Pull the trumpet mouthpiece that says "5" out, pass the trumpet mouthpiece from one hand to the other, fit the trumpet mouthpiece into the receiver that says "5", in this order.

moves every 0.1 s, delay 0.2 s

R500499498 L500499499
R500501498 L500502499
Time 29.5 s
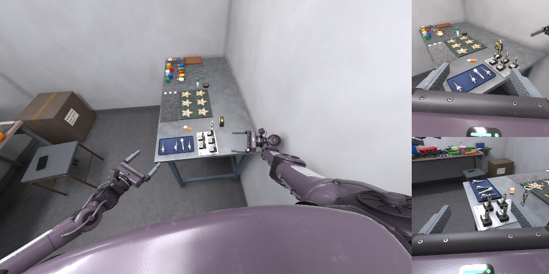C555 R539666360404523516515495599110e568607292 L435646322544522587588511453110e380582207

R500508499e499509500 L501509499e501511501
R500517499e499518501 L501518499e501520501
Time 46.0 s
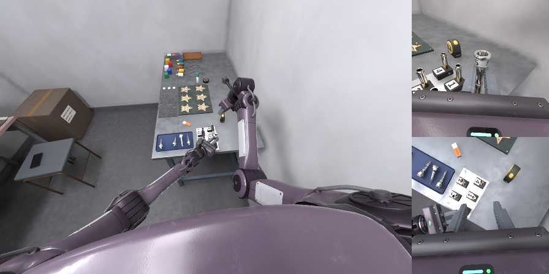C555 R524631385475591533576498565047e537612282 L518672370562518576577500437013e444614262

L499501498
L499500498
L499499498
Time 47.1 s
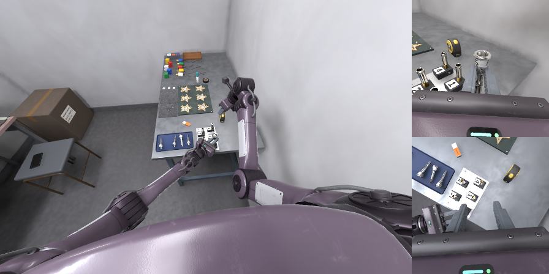C555 R524631385475591533576498565047e537612281 L518672369562519576577499437013e443614261

hold
L499498498500500500523
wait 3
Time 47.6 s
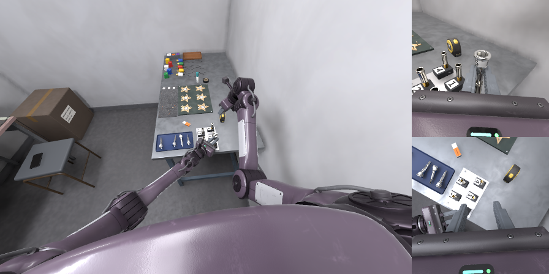C555 R524631384475591533576498565047e537612281 L518672369562520576577499437013e443614260

L499499498
hold
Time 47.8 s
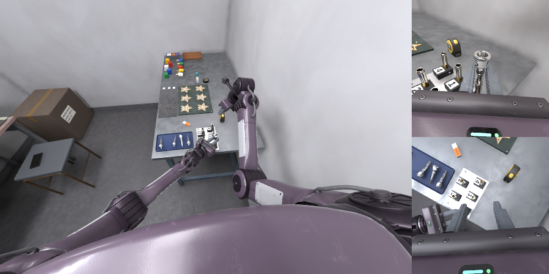C555 R524631385475591533576498565047e537612281 L518672369562519576577499437033e443614261

L499499498
L493497491
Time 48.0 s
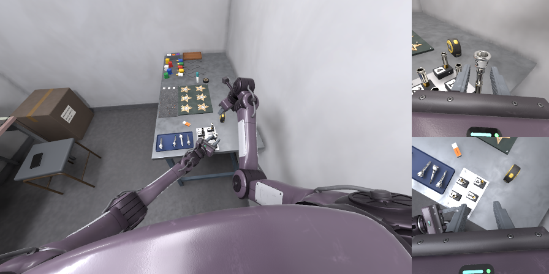C555 R524631385475591533576498565047e537612281 L518672369562520576577499437036e443614261

L485494482
L479487473
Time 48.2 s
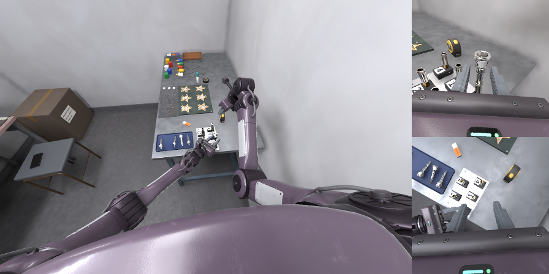C555 R524631385475591533576498565047e537612281 L517671368562520576577499437036e441615259

L477481470
L480482475
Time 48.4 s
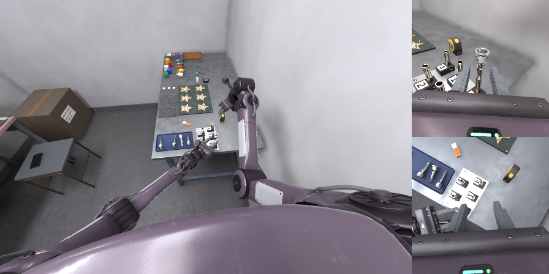C555 R524631385475591533576498565047e537612281 L512669363562520576577499437036e433617253

L486486483
L494492492
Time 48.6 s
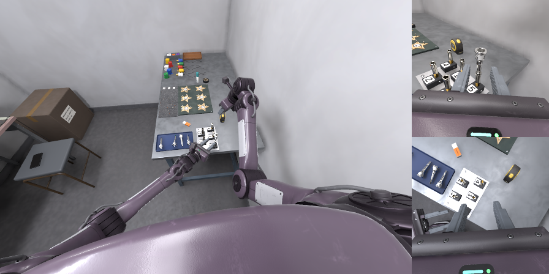C555 R524631385475591533576498565047e537612282 L508665357562520576578499437036e425617248

L499497498
hold
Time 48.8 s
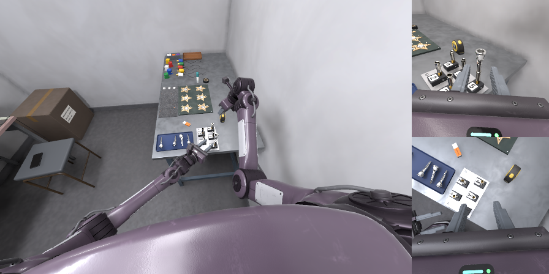C555 R524631385475591533576498565047e537612282 L506663355562520576577499437036e423617246

hold
hold
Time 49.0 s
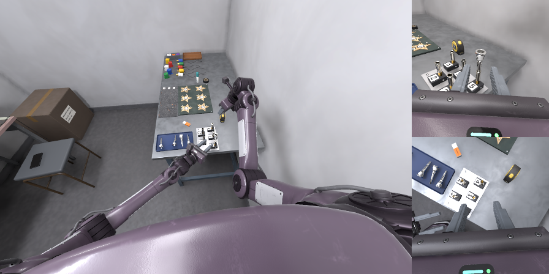C555 R524631385475591533576498565047e537612281 L506663355562520576577499437036e422617246

hold
L500500499
hold
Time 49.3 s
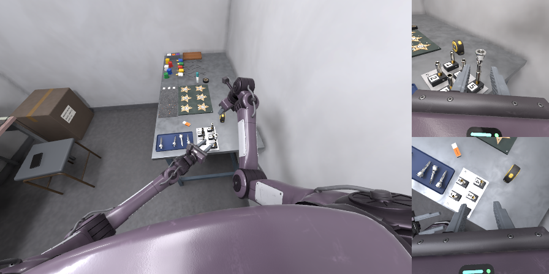C555 R524631385475591533576498565047e537612281 L506663355562520576577499437036e422617246

hold
L500500499
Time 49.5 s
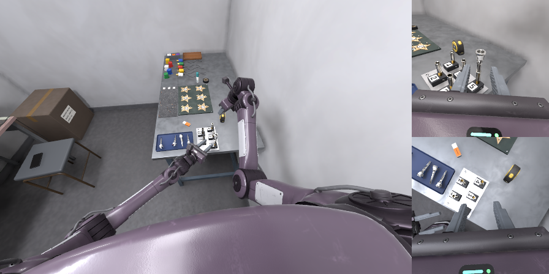C555 R524631385475591533576498565047e537612281 L506663355562520576577499437036e423617246

hold
L500499499
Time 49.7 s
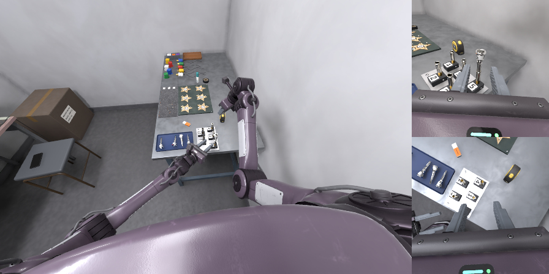C555 R524631385475591533576498565047e537612281 L506664355562520576577499437036e423617246

hold
hold
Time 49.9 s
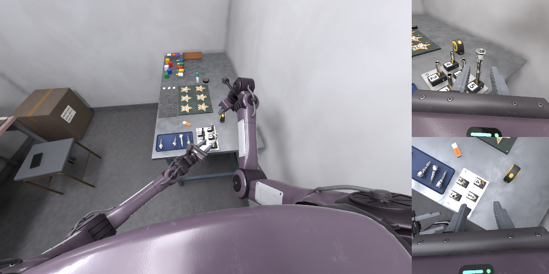C555 R524631385475591533576498565047e537612281 L506664355562520576577499437036e423617246

hold
hold
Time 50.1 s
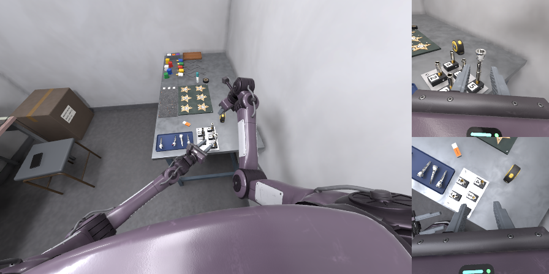C555 R524631385475591533576498565047e537612281 L506664355562520576577499437036e423617246

hold
hold
